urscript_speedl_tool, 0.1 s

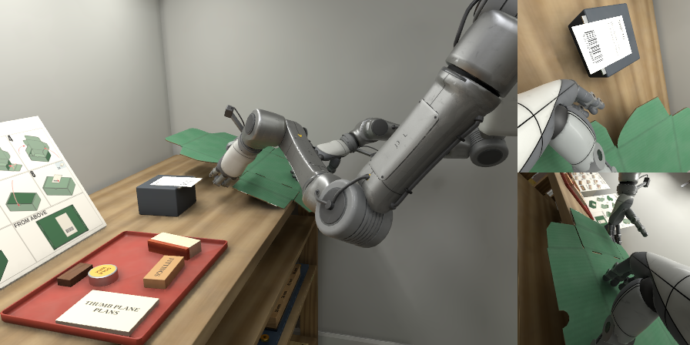R 153 375 1274, -50 85 13, -78 -38 -50, 104, tips 9 -11 133, 25 113 135, 6 114 135, -11 113 131. L -103 265 1149, -19 14 97, 53 -82 22, 104, tips 9 10 133, 24 -112 135, 7 -112 136, -11 -113 131. Base. Camera 1226, -1 26 97, 100 4 0

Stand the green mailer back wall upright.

speedl(in_tool([0.000, 0.000, 0.000, 0.00, 0.00, 0.00]), a=5) # right
rq_move(26) # right
set_thumb([0.000, 0.000, 0.000]) # right
set_index([0.000, 0.000, 0.000]) # right
set_middle([0.000, 0.000, 0.000]) # right
set_ring([0.000, 0.000, 0.000]) # right
speedl(in_tool([0.010, -0.037, 0.137, -0.56, -0.17, -0.04]), a=5) # left
rq_move(0) # left
set_thumb([0.000, 0.000, 0.000]) # left
set_index([0.000, 0.000, 0.000]) # left
set_middle([0.000, 0.000, 0.000]) # left
set_ring([0.000, 0.000, 0.000]) # left
set_base([0.000, 0.000, 0.00])
